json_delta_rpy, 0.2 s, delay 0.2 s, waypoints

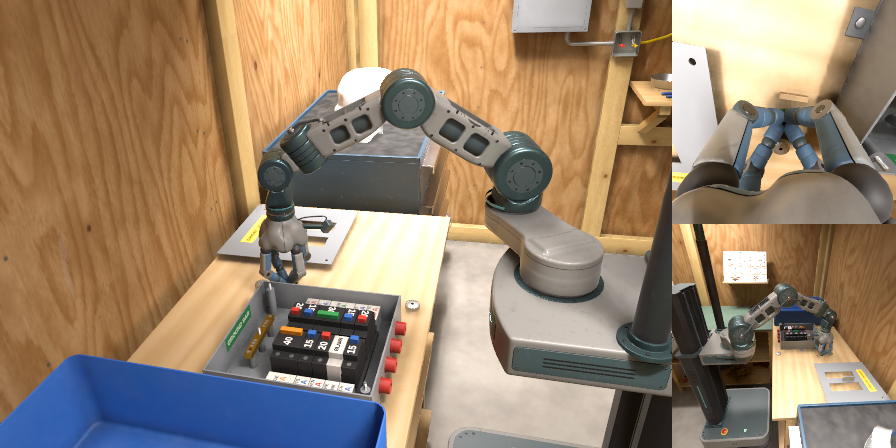R 612 -13 27, 1 1 -100, 58 81 2, 7, tips 0 -12 155, 13 0 155, 0 14 155, -13 0 155. Base. Camera 200 931 704, 26 -84 -47, -96 -26 -6

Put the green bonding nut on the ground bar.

{"arm": {"position": {"x": 0.0, "y": -0.8, "z": 3.0}, "rotation": {"roll": -0.6, "pitch": 0.8, "yaw": 0.0}, "grip": 0.22, "thumb": {"thumb_x": 0.0, "thumb_y": -15.0, "thumb_z": 3.0}, "index": {"index_x": 14.1, "index_y": 0.0, "index_z": 3.0}, "middle": {"middle_x": 0.0, "middle_y": 12.6, "middle_z": 2.4}, "ring": {"ring_x": -13.1, "ring_y": 0.0, "ring_z": 2.8}}, "base": {"forward": 0.0, "left": 0.0, "turn_left": 0.1}}
